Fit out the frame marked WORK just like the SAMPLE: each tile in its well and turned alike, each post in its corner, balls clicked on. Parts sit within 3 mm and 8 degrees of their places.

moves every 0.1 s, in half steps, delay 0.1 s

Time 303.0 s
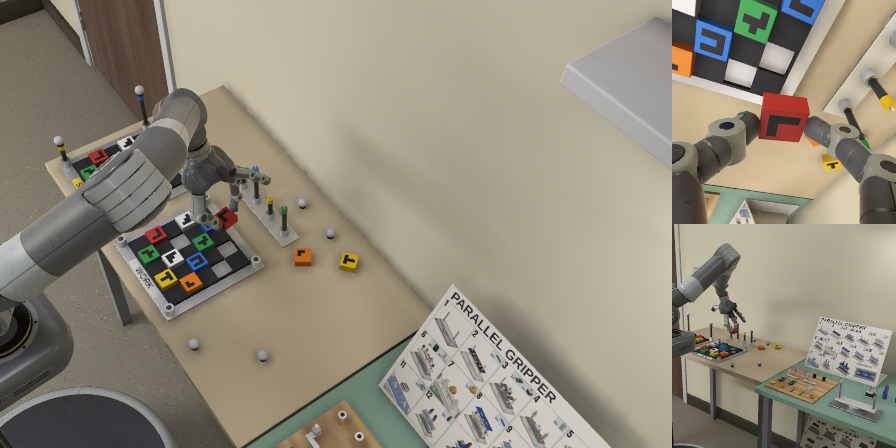C553 R454833509526596489555495583036t500468676i530616664m500527678r470616664e435721431

R500564500500516500500e525540523
R499542498500506500500
R499526498500502500500
R500518500
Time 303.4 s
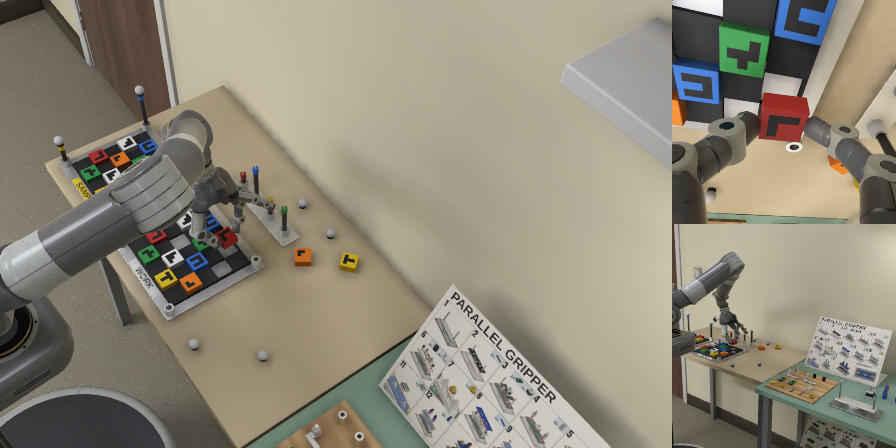C553 R454851509523596484569496572036t500468676i530616664m500527678r470616664e440731437

R500508500
hold
hold
hold
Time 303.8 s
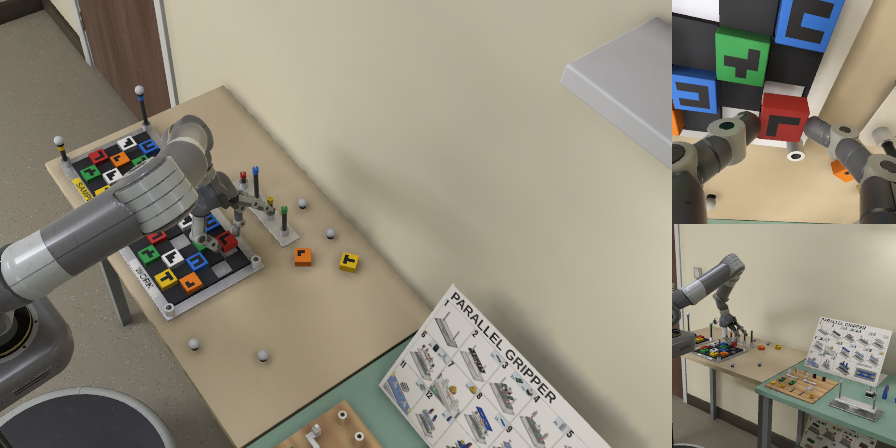C553 R454854509523596484569496572036t500468676i530616664m500527678r470616664e441732438

R500502500504502500500
R499504498509506500500
R500510496515504499500
R500516496520500499500
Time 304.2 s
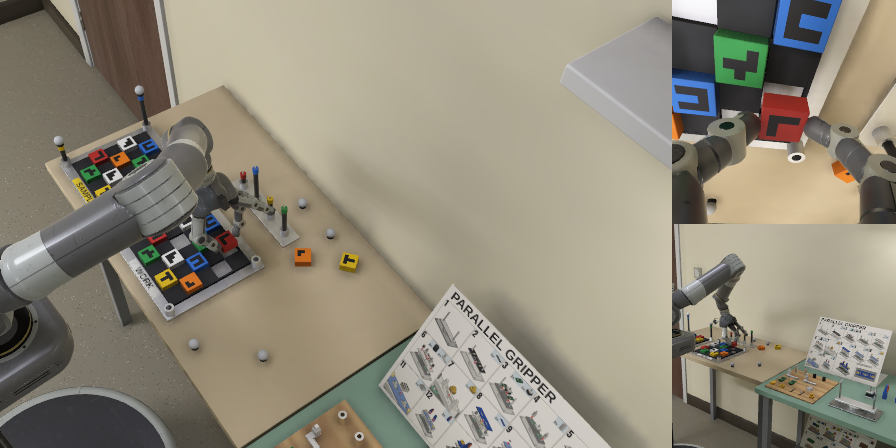C553 R454854509523596486571493571036t500468676i530616664m500527678r470616664e441732436

R501516497513500500500
R501512502
R500508504
hold
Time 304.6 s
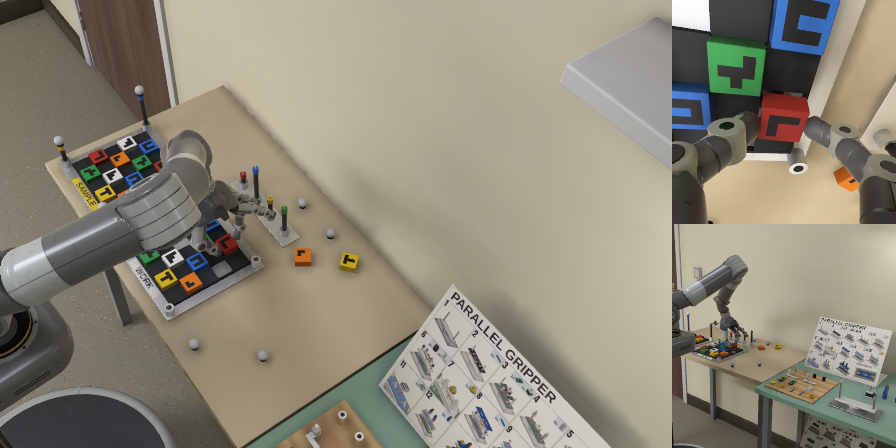C553 R454857508523597495571487569036t500468676i530616664m500527678r470616664e443733431

R499500494498500501500
R500502491494500501500m500498499
R499504498487500500500t500501500m500499500
R498504505482500500500t500499500m500501500
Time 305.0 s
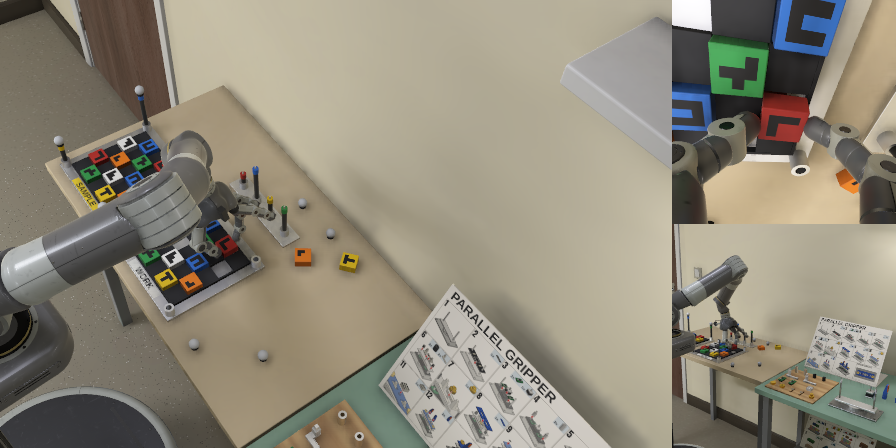C553 R454858508523597494571488569036t500468676i530616664m500527678r470616664e443733432

R500502504487500500500t500497500m500502500
R501498502t500496500m500503500
Rt500495500m500504500
Ri500504497m500506500r500504497
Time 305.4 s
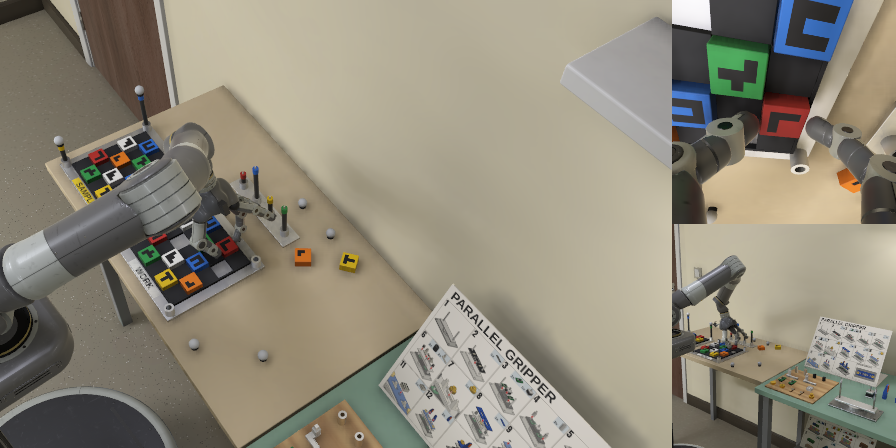C553 R454858508523596484571495570040t500466676i530616664m500530678r470616664e442734439

Ri500506495r500506495
Ri500507494r500507495
R500498500r500505496
R500486500i500504497
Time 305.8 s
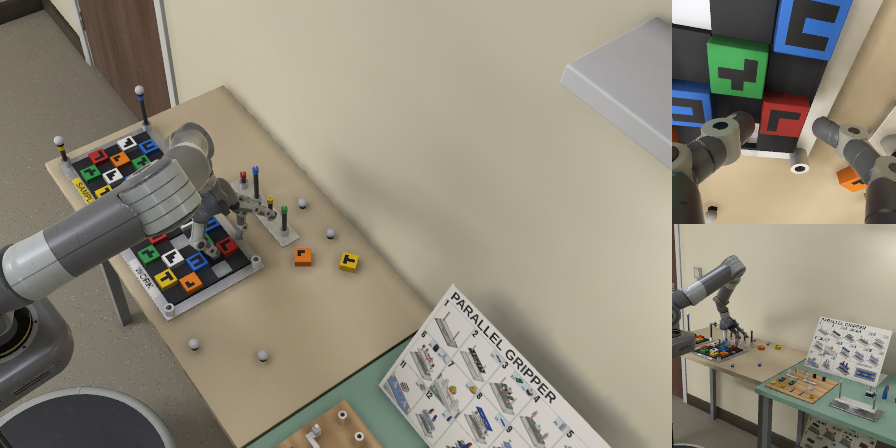C553 R454858508523596484571495570049t500463676i530621660m500535678r470621660e442734439

R499470498r500501499
R499444498504500504500e490476467
R502422499510500511500e490470440
R511400495518500518500e487466415
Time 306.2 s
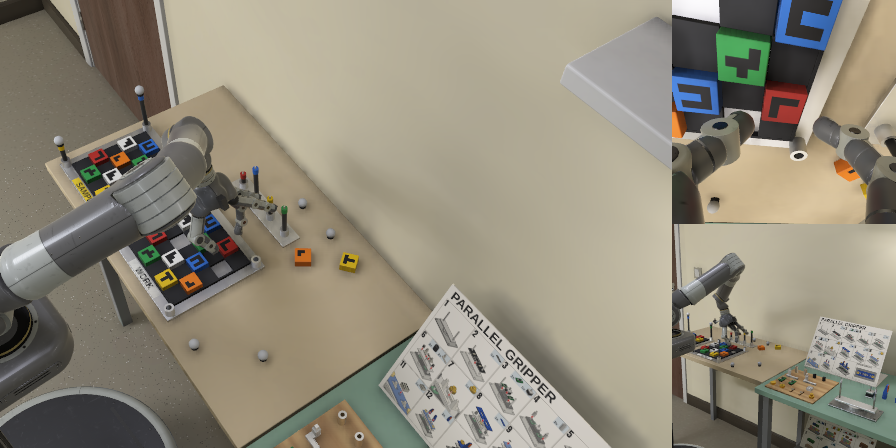C553 R453851508522597486571494570050t500462676i530625657m500535678r470624657e441730435

R517386494523504524500e485472398
R538386492529520526500e489488398
R561396492531538527500e496504406
R581420488531556522500e502516423
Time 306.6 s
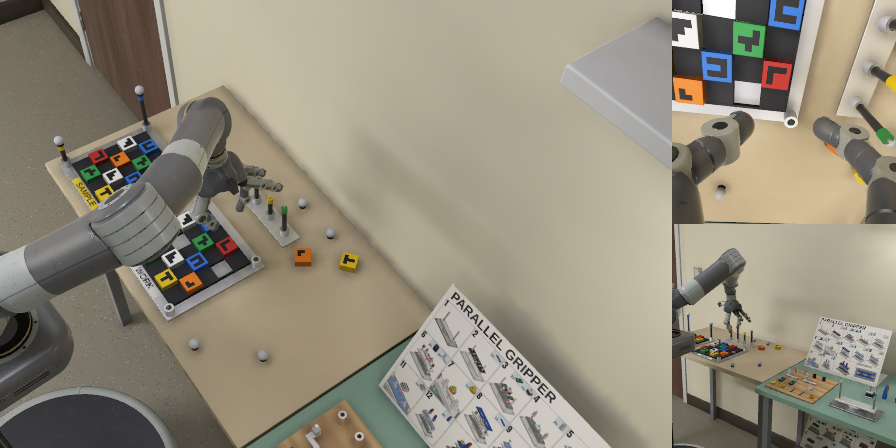C553 R457828507507600502576494565050t500462676i530625657m500536678r470624657e437724415

R597446488526570516500e504520442
R603468487518576509500e504512471
R604482488511578504500e501502497
R598490491504578500500e501498515
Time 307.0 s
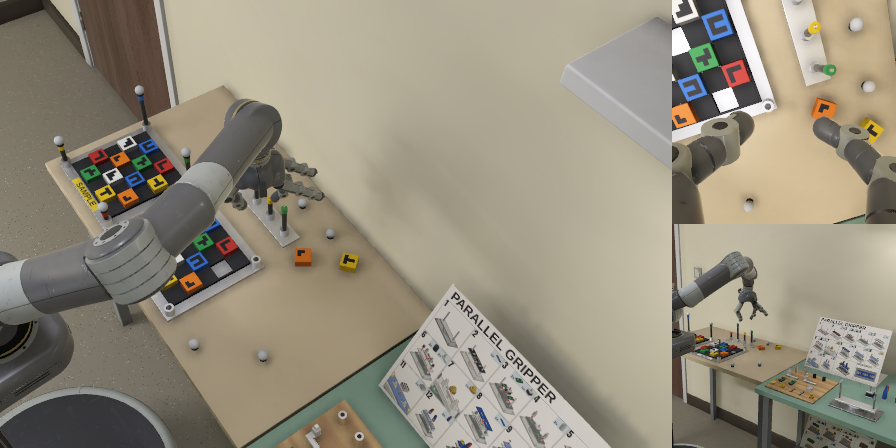C553 R477815505500598519598496520050t500462676i530625657m500536678r470624657e438727403

R596498490502580499500e505498529
R594506491499580498500e508500538
R592512492499578498500e512506546
R590520493499578498500e516516550
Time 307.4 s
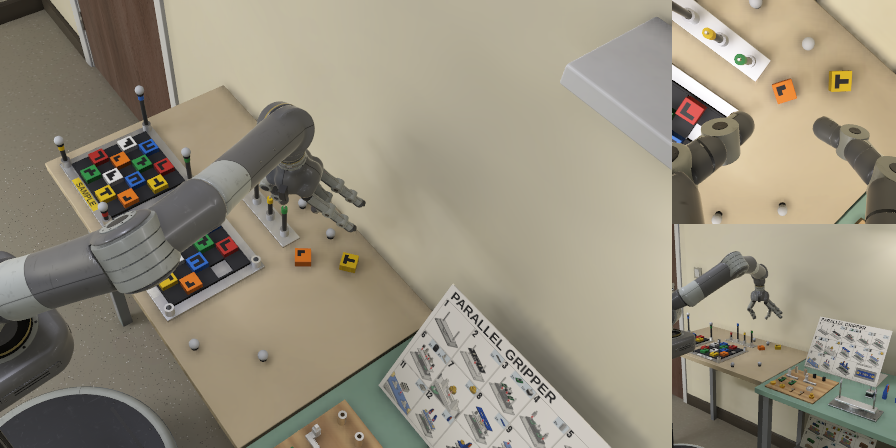C553 R496814503510598519595497468050t500462676i530625657m500536678r470624657e439727409

R589532494498578496500e521526555
R580552494498580496500
R568570497498580496500
R548590498499578498500
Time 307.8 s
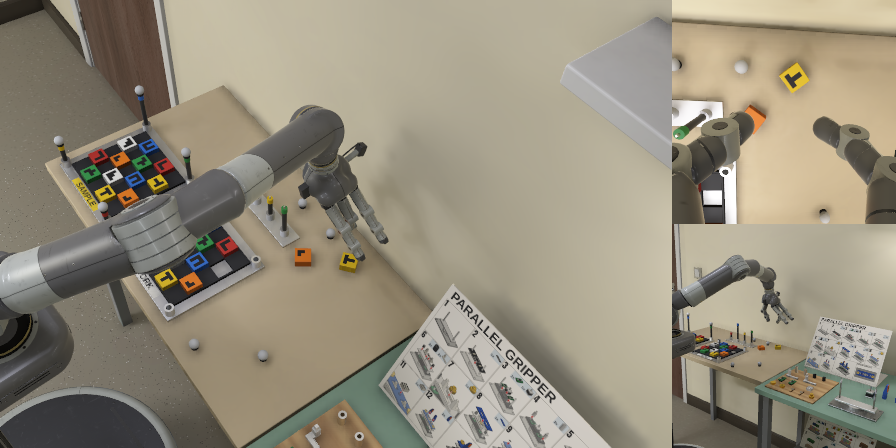C553 R515819502518598509560496420050t500462676i530625657m500536678r470624657e444733421

R531604500500576496500e525556550
R516608501500568496500e523558542
R505600502499554498500e520556539
R501574502499532498500e513540525
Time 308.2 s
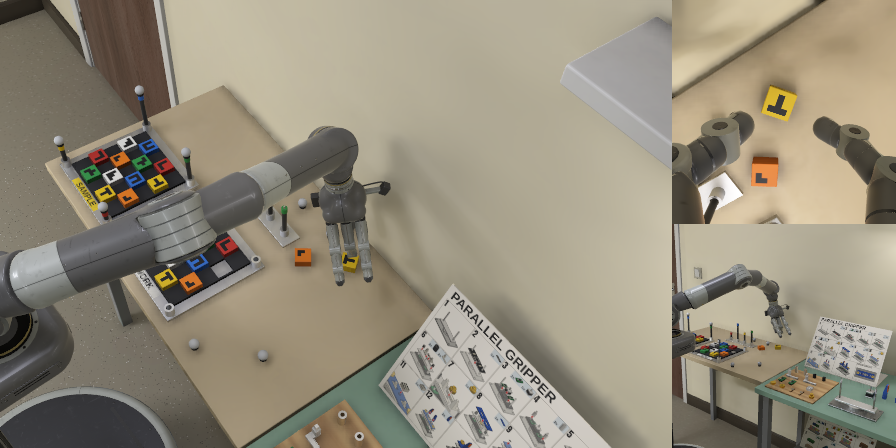C553 R525842501520598496499496400050t500462676i530625657m500536678r470624657e449745433

R498546501499516498500
R497520499
hold
R500500500
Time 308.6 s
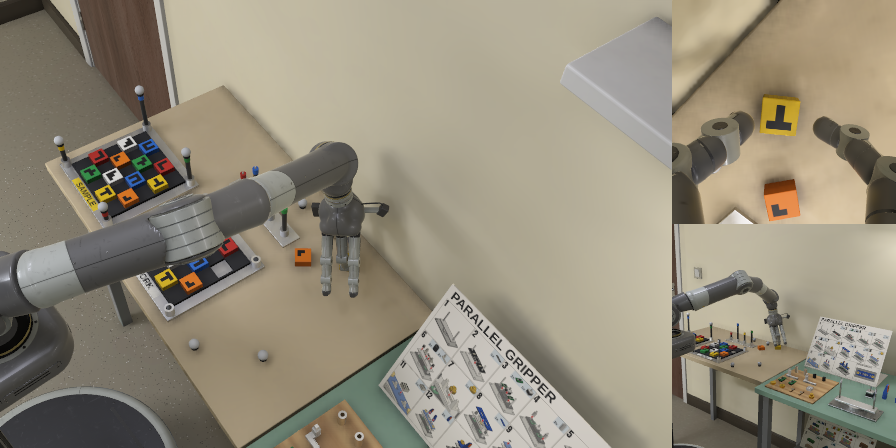C553 R525854501519598492483496402050t500462676i530625657m500536678r470624657e451752437

hold
R500502500
R501512502
R501524502
R501530502
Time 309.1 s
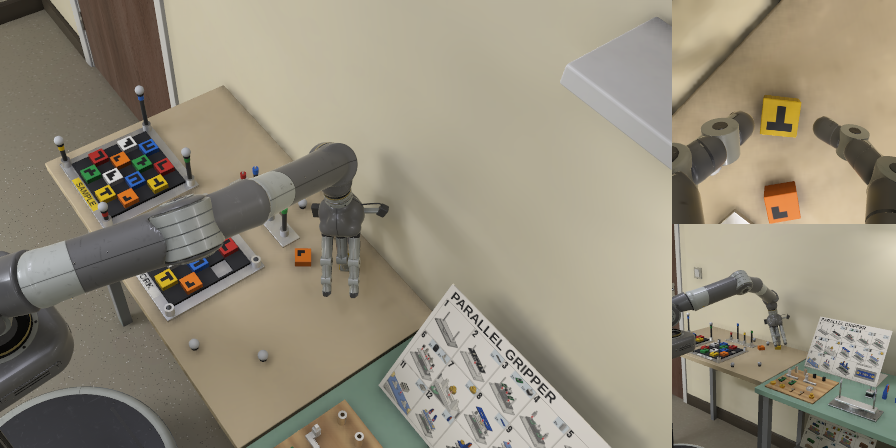C553 R525855501519598492483496402050t500462676i530625657m500536678r470624657e451752437

R500530500499502498500t500505500m500495500
R499522498t500512500m500487500
R498514501t500503499i500499501m500496499r500498502
Rt500503500i500500499m500497500r500501500
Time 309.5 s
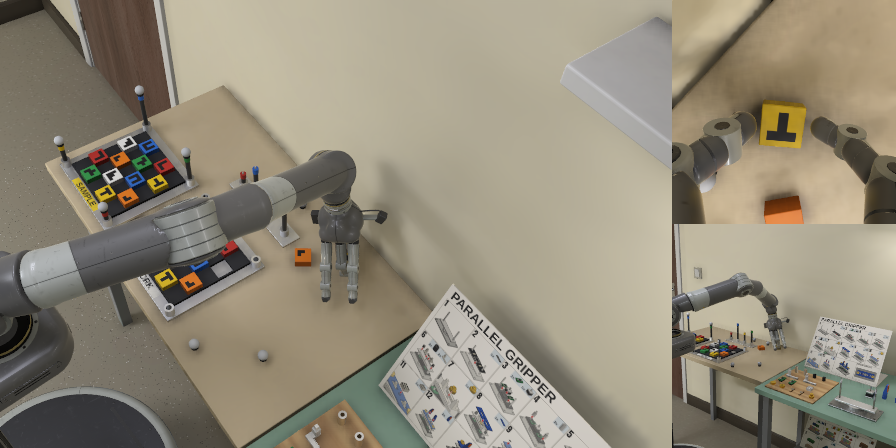C553 R525861501520598492482495402042t500466676i530625657m500531678r470624657e452755438

R500502500t500502499i500499500m500496499
Ri500498501r500498501
Ri500499500r500496503
Ri500501499r500497503
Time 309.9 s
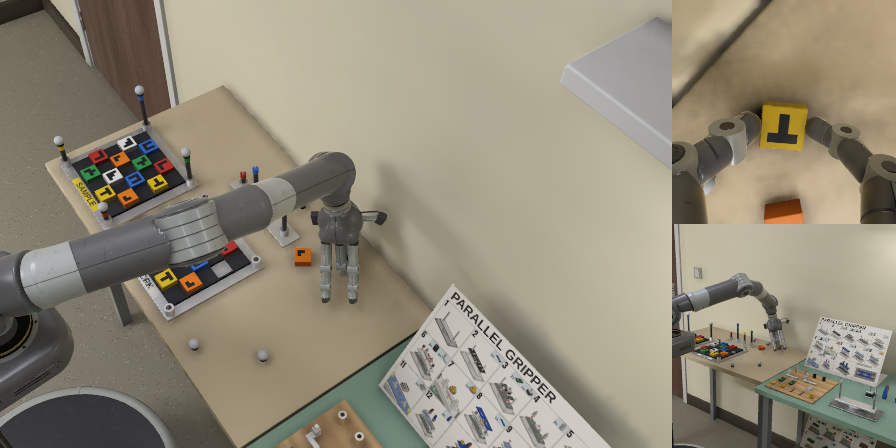C553 R525862501520598492482495402036t500469676i530619662m500528678r470624658e452756438

hold
Ri500503497r500502498
R500498500
R500486500500498500500
R495472498500492500500
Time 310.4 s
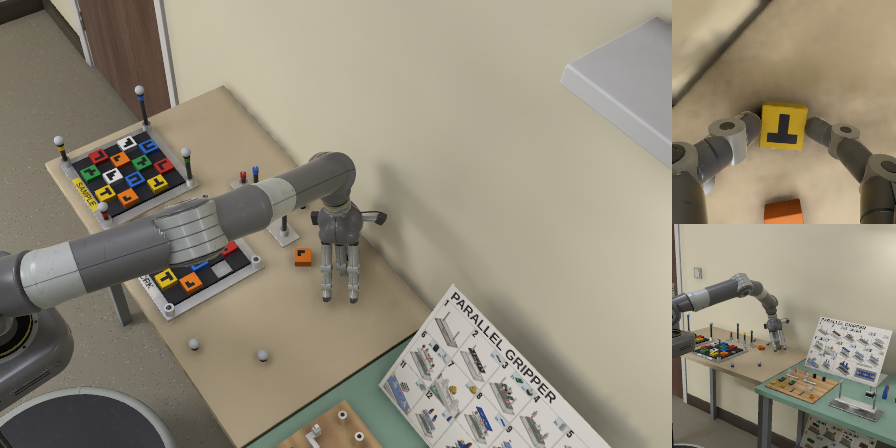C553 R525862501520598492482495402036t500469676i530615665m500528678r470616664e452755438

R476460487500476500500e493460459
R453454474500458500500
R438458457501442502500
R430470445501432502500
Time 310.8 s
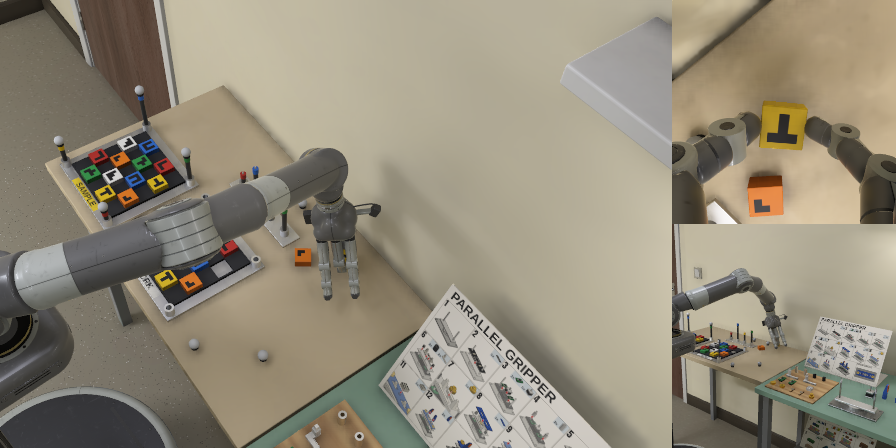C553 R520854499522597495500495400036t500469676i530614666m500528678r470615666e450747430

R431480443501426502500e473454397
R434486444499426503500e473470402
R435490450499426503500e475480410
R433492460499426503500e474486417
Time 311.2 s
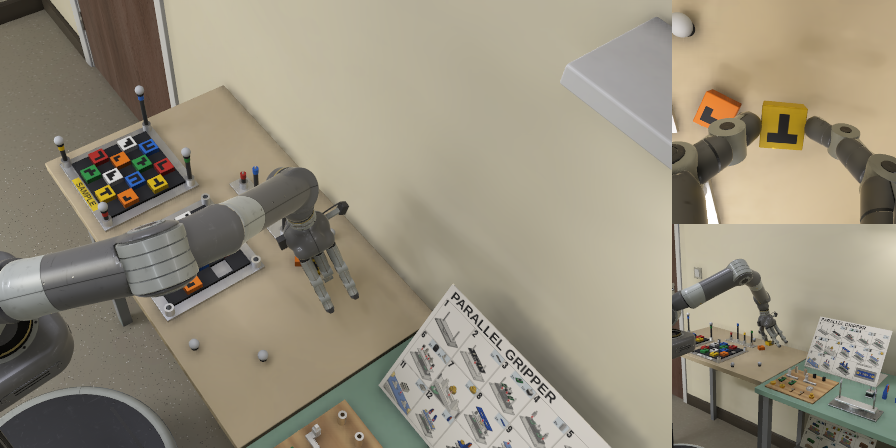C553 R505849487521597507552495415036t500469676i530614666m500528678r470615666e444735408

R429494470501426502500e477492427
R428496482501426502500e480500438
R427496496499424503500e487506453
R427498510499426503500e495512467
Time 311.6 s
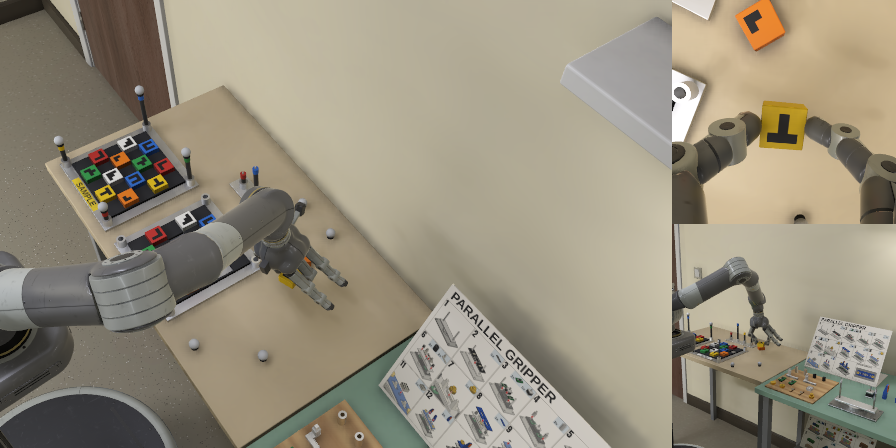C553 R490847480515597517590494456036t500469676i530614666m500528678r470615666e438732392

R427500523499426503500e502514481
R427502532499426503500e511520495
R424504540499426503500e516522505
R423504543499428503500e519520515
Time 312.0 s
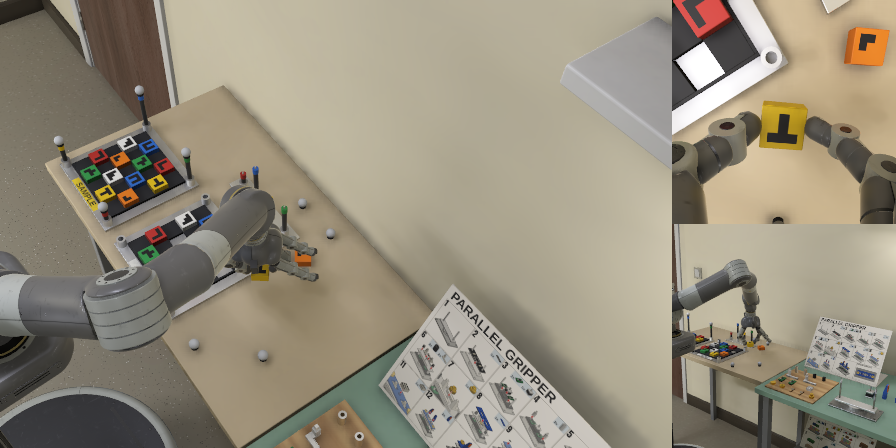C553 R473847484503598521599494512036t500469676i530614666m500528678r470615666e438735388

R419508540501434502500
R425514533501444502500
R447518520500462500500
R475522508500482500500
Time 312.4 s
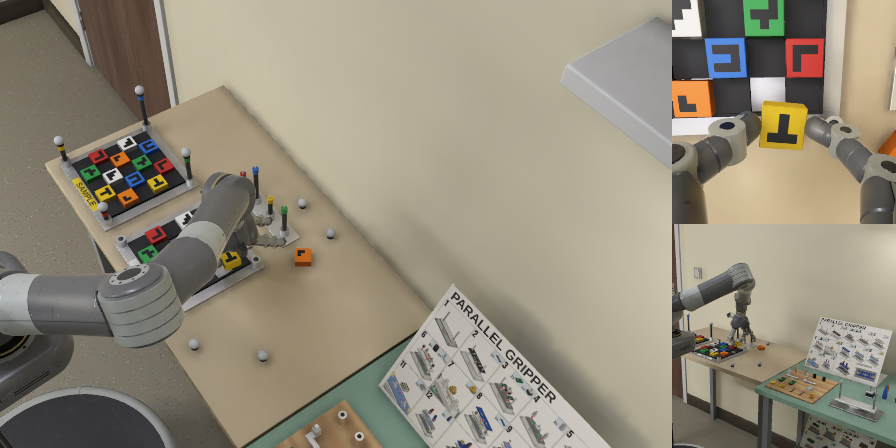C553 R456849493492598520581495558036t500469676i530614666m500528678r470615666e442738392

R492522502
R497518499
R500508500
R500502500
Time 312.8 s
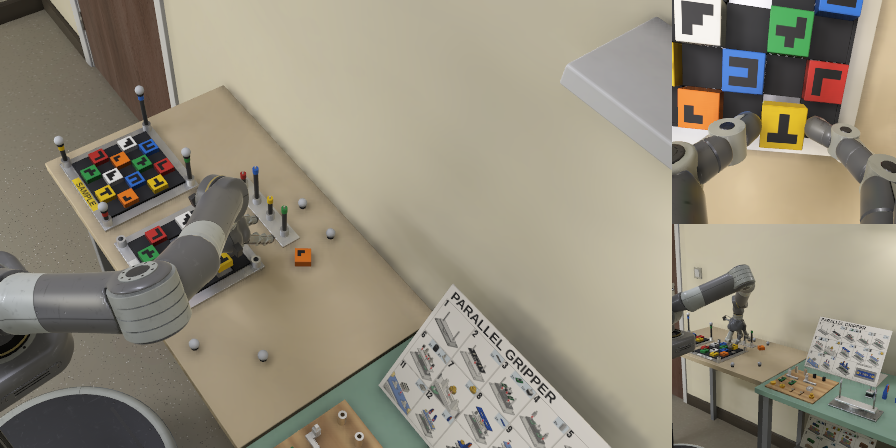C553 R453853494490598519576495565036t500469676i530614666m500528678r470615666e444740394

hold
hold
R500504500502500504500
R499508498506502504500
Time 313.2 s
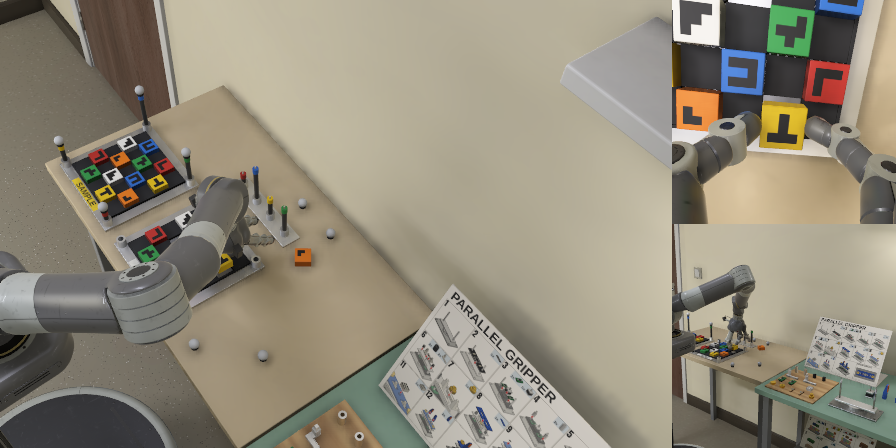C553 R453854494490598519576495565036t500469676i530614666m500528678r470615666e444740394

R500514496514502502500e501530462
R500518496519500502500e500538451
R502516499513500500500e500528469
R501512502
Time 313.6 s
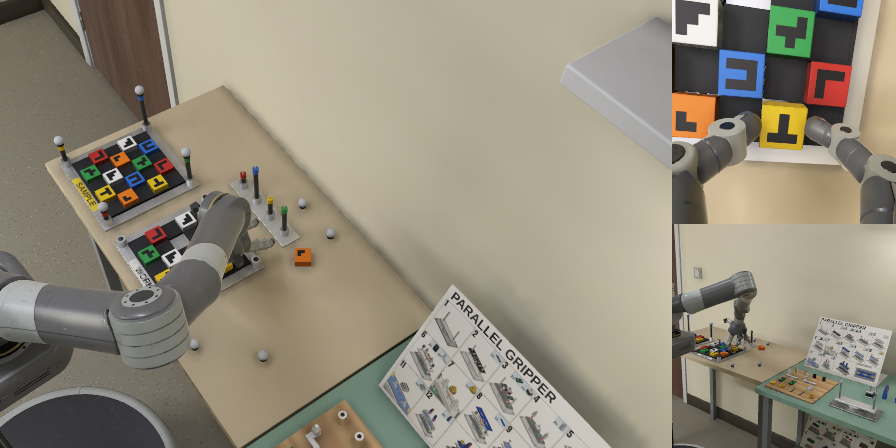C553 R453857493488595529577490563036t500469676i530614666m500528678r470615666e444746388

R499508503
R500504500
R500502496498500501500
R500504491494500501500i500505497m500497499r500504497
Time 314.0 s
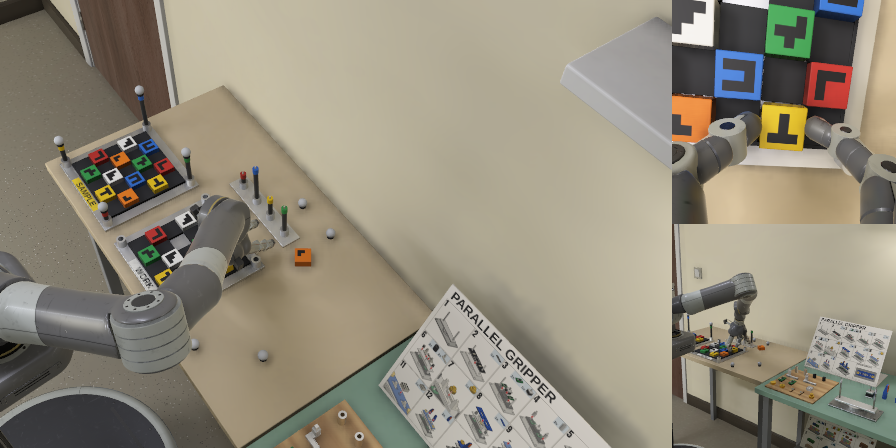C553 R453858494489595530577489563035t500469676i530614666m500528678r470615666e445748387

R500504496487500500500t500501500i500502499m500499500r500501499
R499506503482500500500t500499500i500499500m500501500r500500501
R500504504487500500500t500497500i500498502m500501500r500499501
Rt500495500m500503499
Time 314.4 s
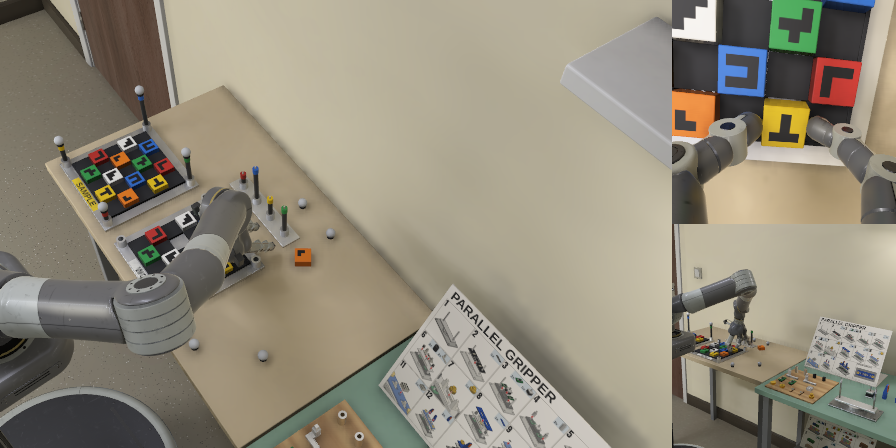C553 R453859493488597520577496564037t500469675i530614665m500529679r470616665e445745392

Rt500494501m500504500
R500500500t500492501i500505496m500506500r500505496
Rt500492501i500507494m500504500r500507494
Rt500492501i500508493r500507494
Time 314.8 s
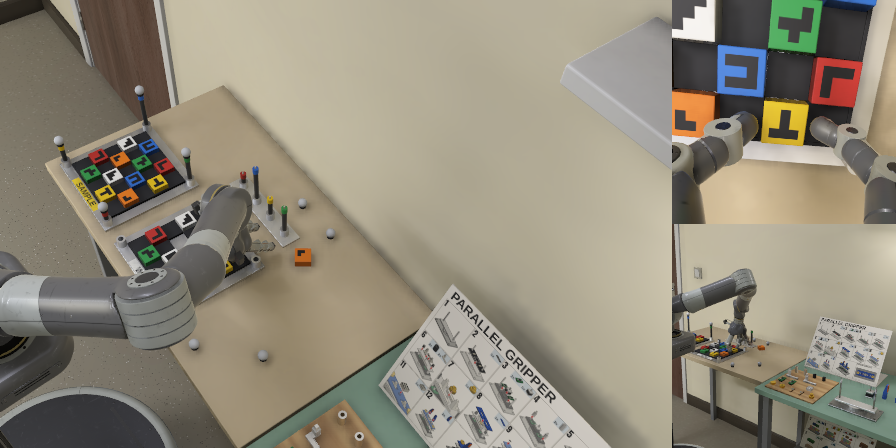C553 R453859493488597519577497564046t500465676i530616664m500534678r470617664e446744394

R500498500i500506495r500505495
R500488500t500495500r500505496
R502476499t500499500i500502498
R513464496497506499500t500503500
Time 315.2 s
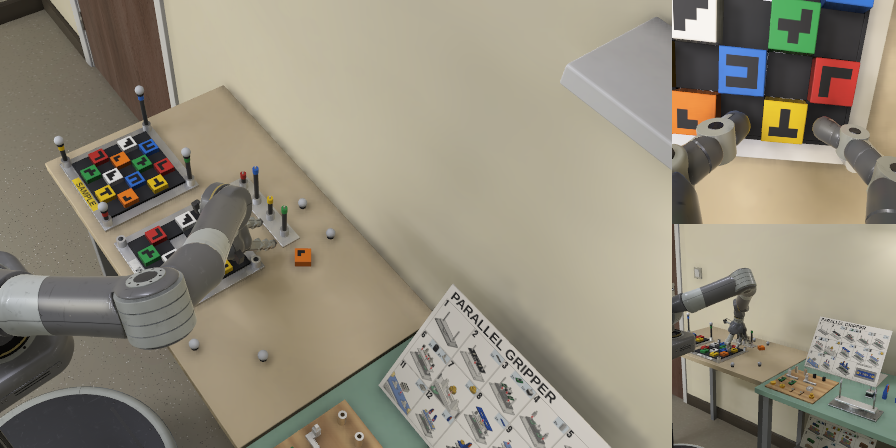C553 R453857493488597519577497564054t500458676i530624658m500535678r470620661e445744394

R530460489496512497500t500504500i500501499r500505496e487478493
R557466471496520496500i500504496e485480483
R581474455493526495500r500502498e483480484
R592482452490532494500e488484495
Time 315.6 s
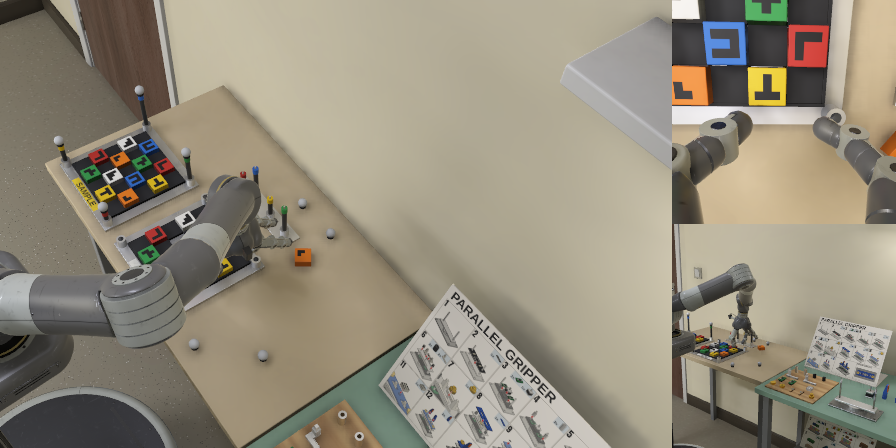C553 R462849488493598517584496555051t500461676i530622659m500535678r470624657e442739392

R596488463488536495500
R592494496488536495500
R584500534488536495500
R572504572488536495500e532516600
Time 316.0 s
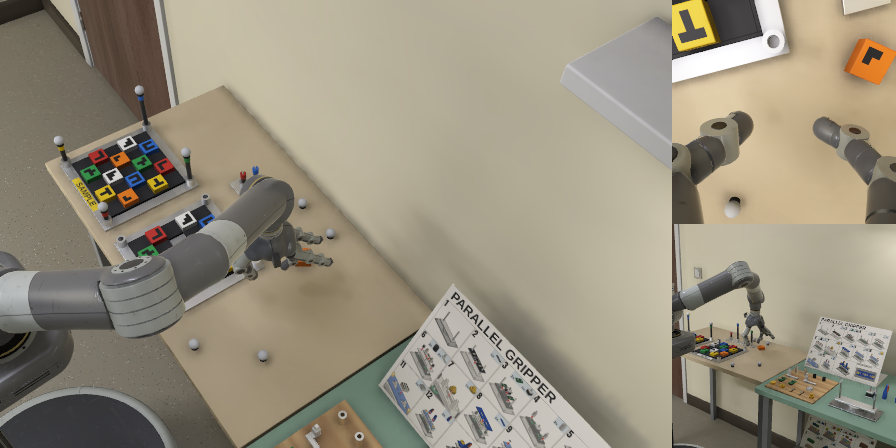C553 R483847484500599511595497531051t500461676i530622659m500535678r470624657e442736395

R561508590487534496500e534528617
R555516587488528495500e529534611
R546522571491522496500e521536590
R529526539496512496500
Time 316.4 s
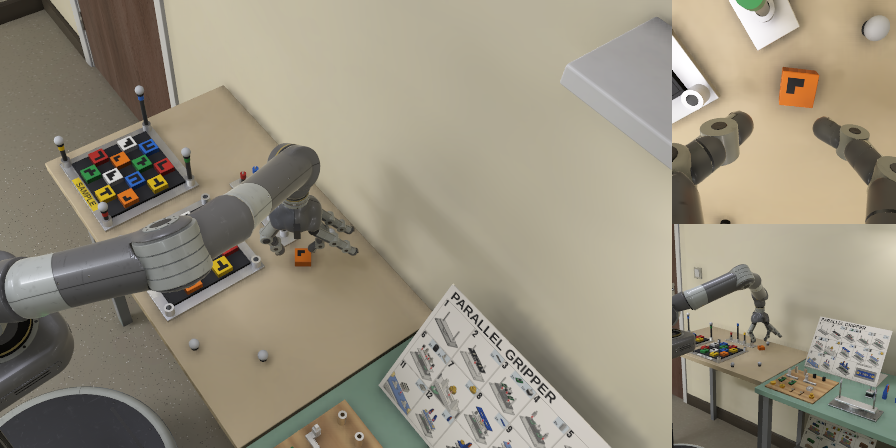C553 R496850501503600501600497508051t500462676i530622659m500535678r470624657e449742417

R512526514498504496500
R502516504
hold
hold
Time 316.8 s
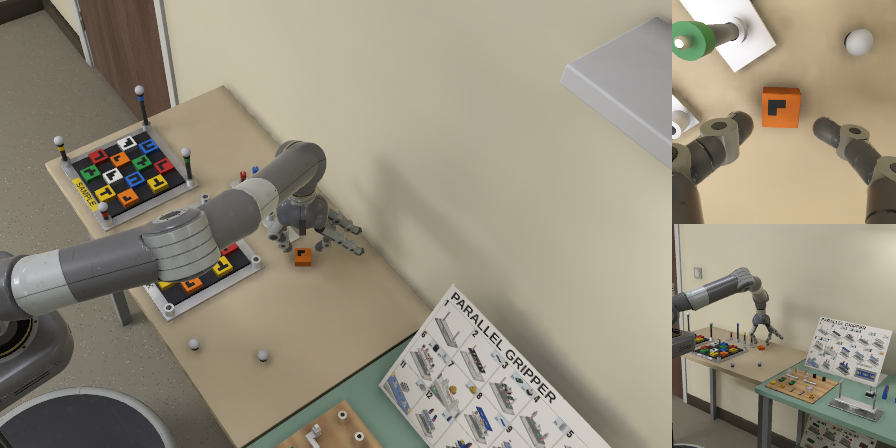C553 R499854504504600500600496504051t500462676i530622659m500535678r470624657e451747425

hold
R500512500
R500526500
R500532500
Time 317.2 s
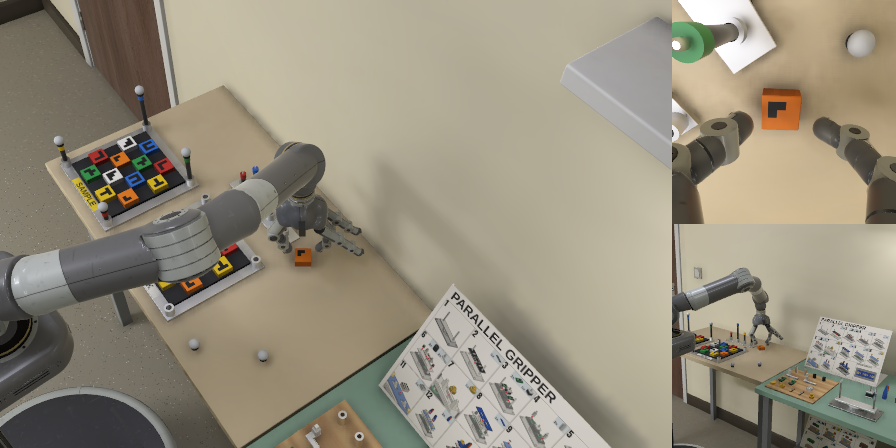C553 R499856504505600500600495504051t500462676i530622659m500535678r470624657e451747425

R498530501t500505500i500503498m500496500
R498522501t500513500m500488500
R500512500m500488500
R501506497t500503499i500499501m500497499r500498502
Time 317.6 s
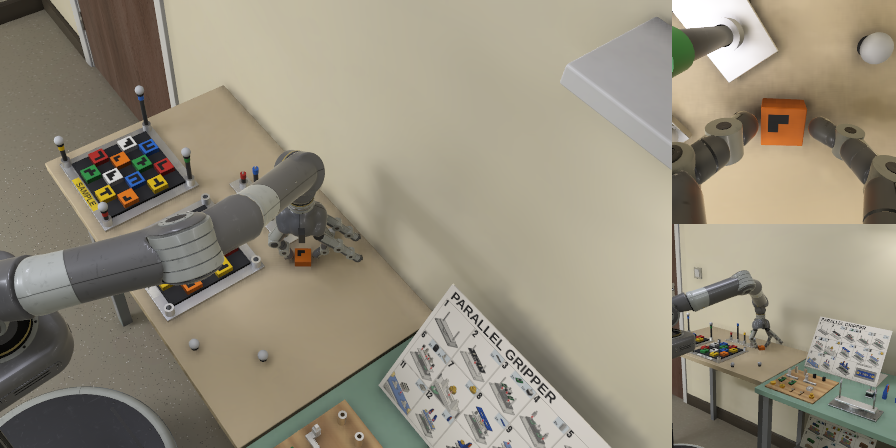C553 R499861505505600500600495504038t500468676i530624658m500529678r470624657e452750426

R499502498t500501499i500496504m500498499r500495504
R500502500500502500500i500494505
Rt500502499i500497503m500496499
Rt500502500r500496503
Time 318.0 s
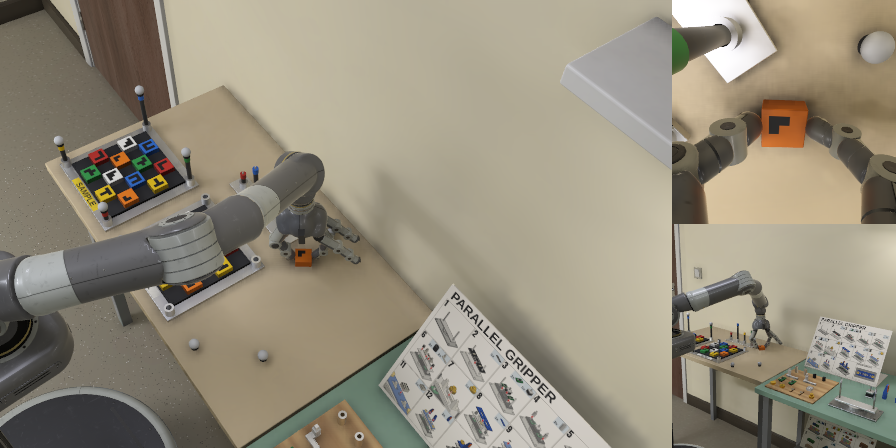C553 R499862504505600500600495504036t500469676i530621660m500529678r470620661e452751426

Ri500498501
Ri500499501
R500498500i500498501
R500488500i500497502r500499501
R495474498500498500500i500499501
R474460493500494500500i500499501r500499501e488470477
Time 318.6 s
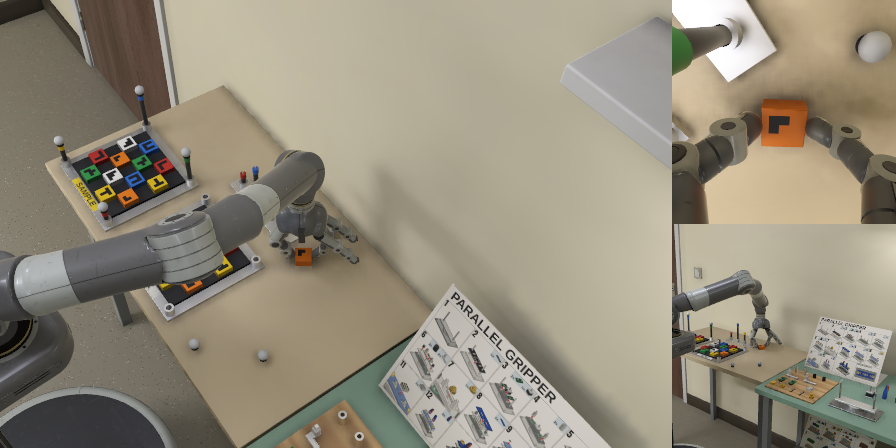C553 R499860504505600500600495504036t500469676i530616664m500528678r470616664e452750426

R448452486500488500500e482458464
R424456469500484500500i500501499e475446450
R406468455501480502500i500500499
R399478450501476502500
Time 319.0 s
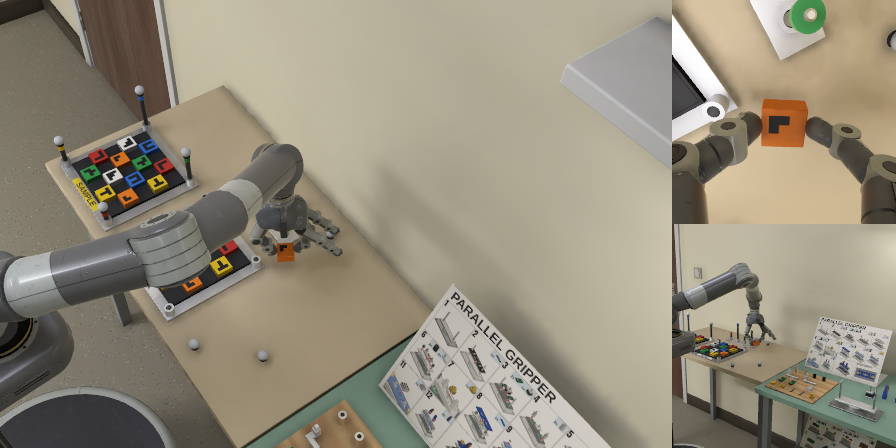C553 R486851499506600501599494513036t500469676i530617664m500528678r470616664e448741419

R394484454499474503500i500498501e465452448
R389488475499472503500e471462465
R386490496499472503500e477468485
R391494523498472501500e487478515
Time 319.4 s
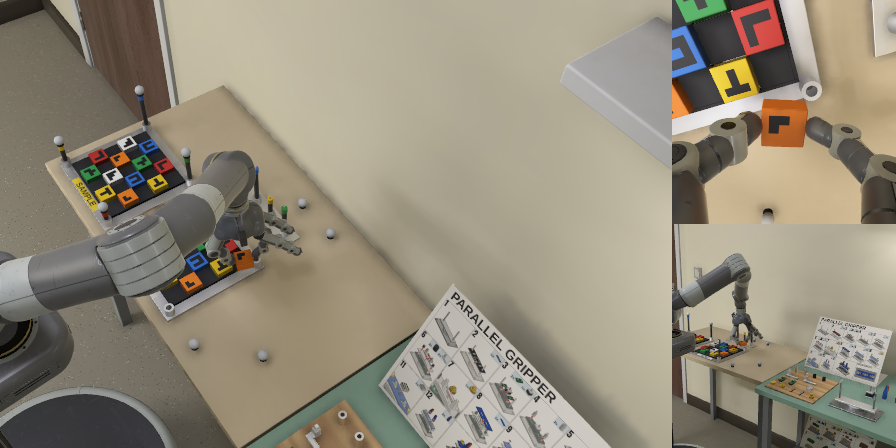C553 R462847492505600502594494533036t500469676i530615664m500528678r470615665e440730407

R396498547499474503500e499492538
R403502566499474503500e506500557
R411504572499476503500e510506569
R419508565499480503500e509510567
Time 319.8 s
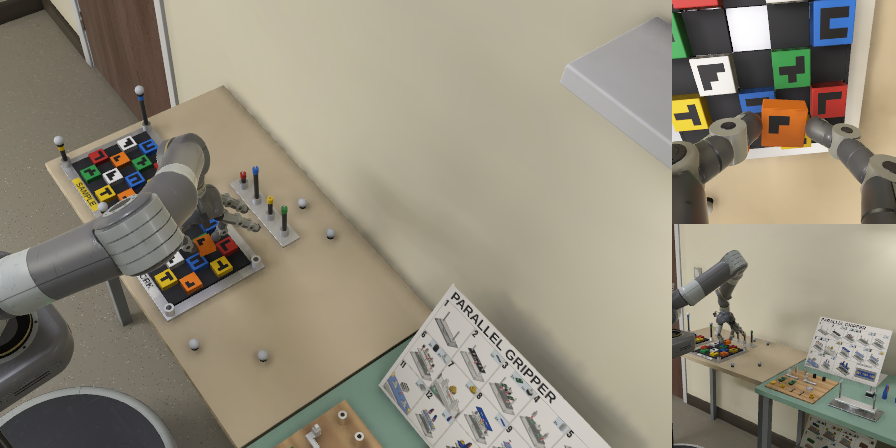C553 R440847503505600502586495551036t500469676i530615664m500528678r470615665e439726415

R428514552501486502500e507512559
R451520531500490500500e506512539
R475522513
R490520503
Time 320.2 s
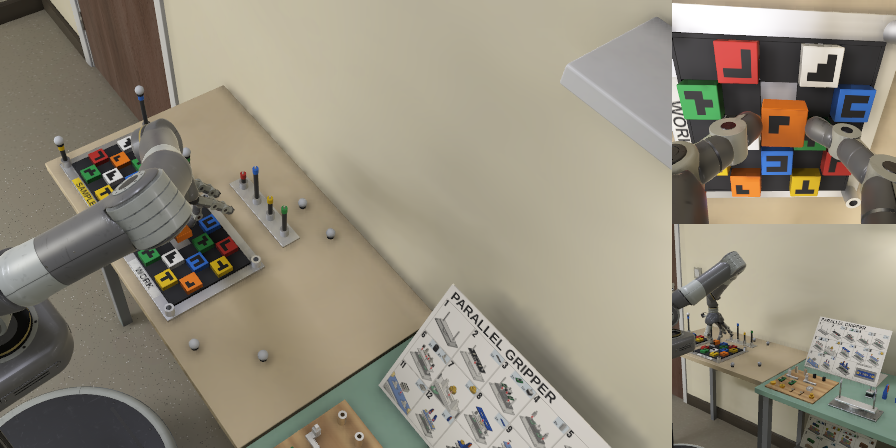C553 R427851512504600502580495560036t500469676i530615664m500528678r470615665e440728428

R497516499
R500508500503500501500
hold
hold
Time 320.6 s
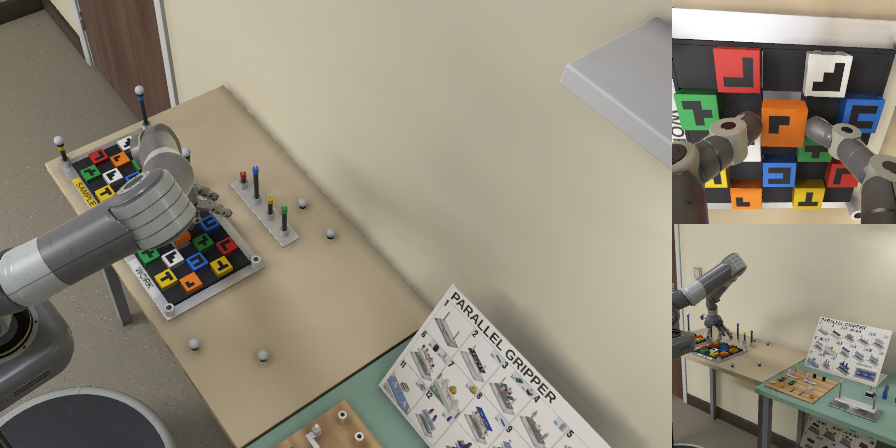C553 R426853512504600503580495560036t500469676i530615664m500528678r470615665e441730430

R500500500
hold
R499502498502498499500
R497506499506496499500
R498512496515496499500
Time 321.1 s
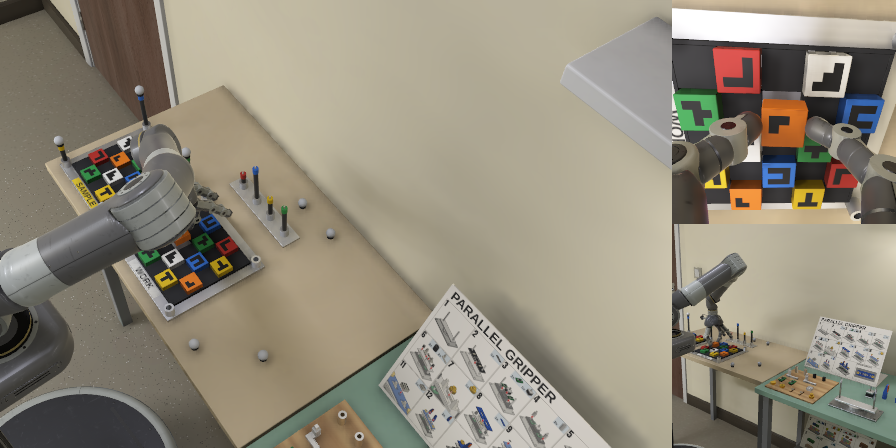C553 R426854512504600504580495560036t500469676i530615664m500528678r470615665e441730429

R500516496520498499500
R501516497
R501514502
hold
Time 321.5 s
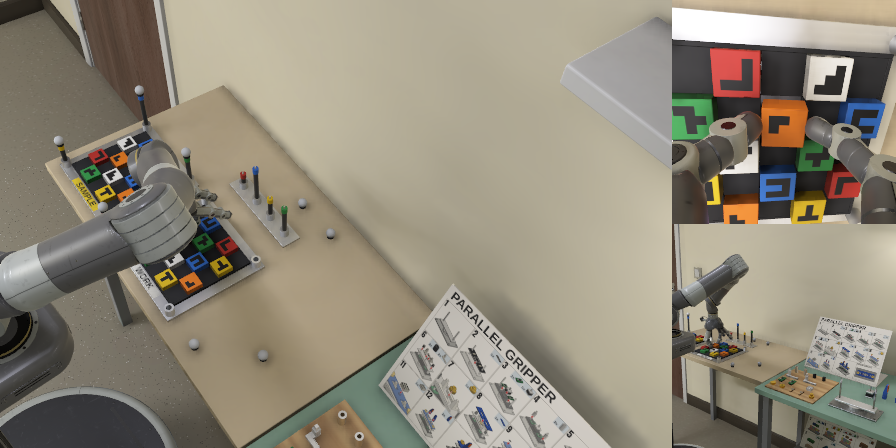C553 R426857512504599514579488560036t500469676i530615664m500528678r470615665e443732424

R500502500
R499500494498500501500
R498502492494500501500m500498500
R499502498487500500500t500501500m500499500
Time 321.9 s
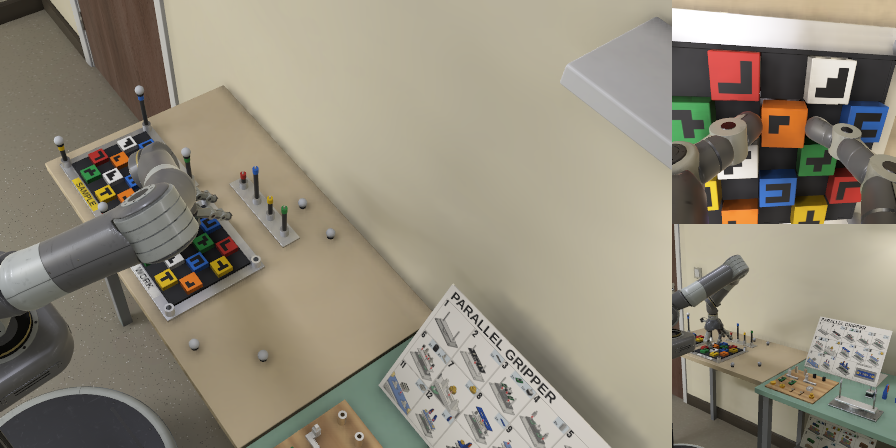C553 R426858512504599513579489561036t500469676i530615664m500528678r470615665e443732425

R500504504482500500500t500499500m500501500
R500502504487500500500t500497500m500502500
Rt500496500m500503500
Rt500495500m500504500
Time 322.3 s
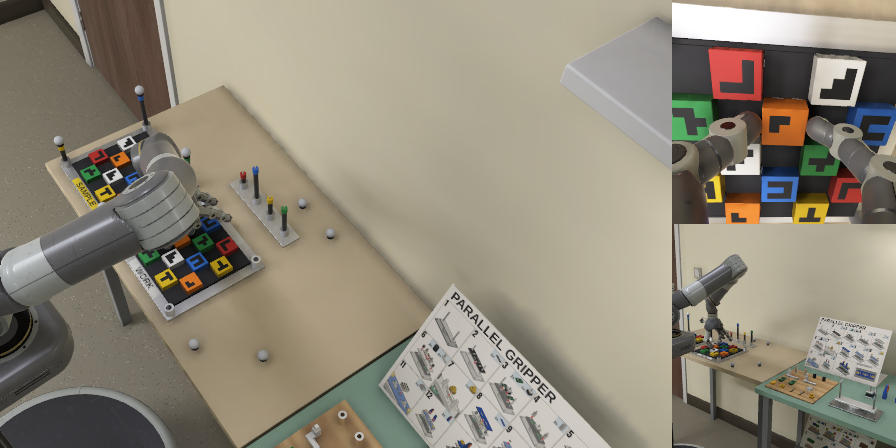C553 R426858512504600503579495561038t500468676i530615664m500530678r470615665e442732431

Rt500495500i500505497m500505500r500504497
Ri500507495r500507495
Ri500507495r500507494
R500498500i500504496r500505496
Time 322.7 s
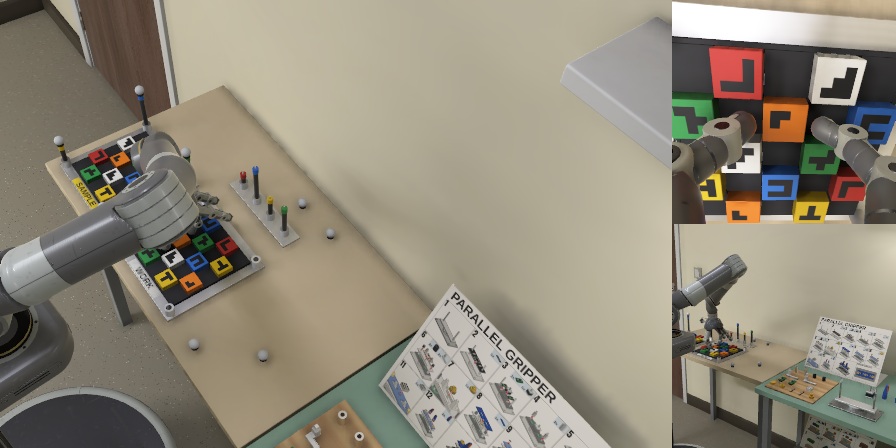C553 R426858512504600503579495561048t500463676i530620661m500535678r470619662e442732431

R500488500i500504496r500504496
R501472502500502500500t500505500m500495500r500504496e495490489
R505452502496508497500t500506500m500489500e487478491
R517438507493518495500m500494500
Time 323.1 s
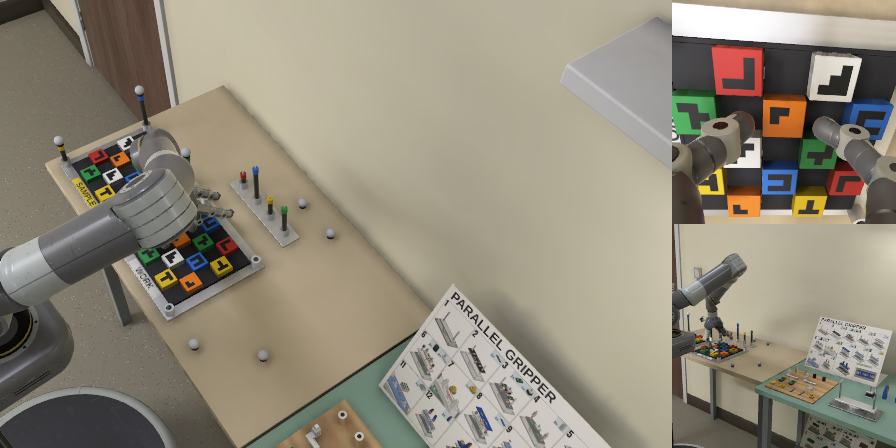C553 R426855512504600503579495561048t500463676i530624657m500535678r470621660e442731430

R539432521487530493500t500506500m500495500
R563432533481542489500t500506500m500497500
R586442542479548488500t500502499i500498502m500496499r500504497e479492571
R597456546478548491500t500502499i500495504m500496499r500502498e491514580
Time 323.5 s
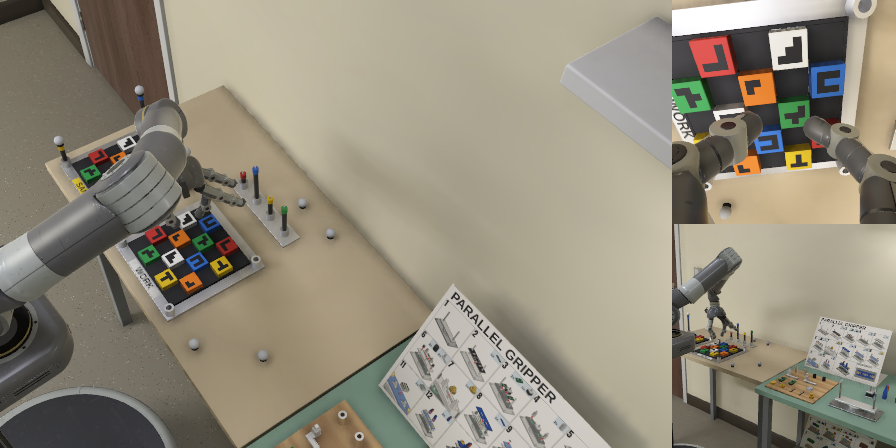C553 R434841515509599493590494543033t500470676i530625657m500527678r470620661e435724435

R603474545481538494500t500502499i500499501r500504496e498530581
R606486546486528494500t500503500i500497502r500501499e503542577
R606496546491514496500i500497503m500499500r500497503e508550565
R605506544i500495504r500494505e511554557
